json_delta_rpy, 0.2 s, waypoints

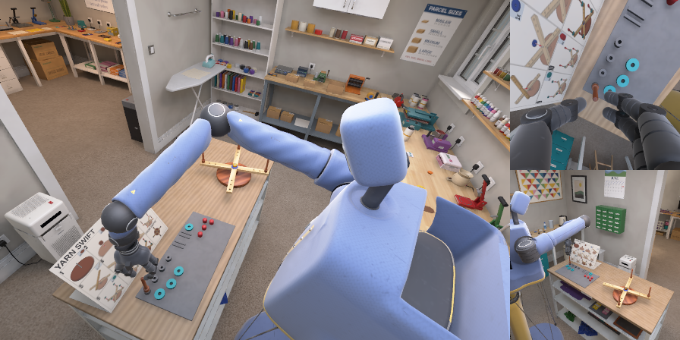R 592 346 175, 0 0 -100, -71 -71 0, 28, tips 0 -26 176, 15 25 178, -15 24 178. Base. Camera 89 475 1093, 40 -65 -65, -78 -61 13

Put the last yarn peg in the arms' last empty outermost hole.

{"arm": {"position": {"x": 0.2, "y": 0.5, "z": -7.1}, "thumb": {"thumb_x": 0.0, "thumb_y": -0.3, "thumb_z": 0.1}, "index": {"index_x": 0.0, "index_y": 0.7, "index_z": 0.0}, "middle": {"middle_x": 0.0, "middle_y": -0.2, "middle_z": 0.3}}}
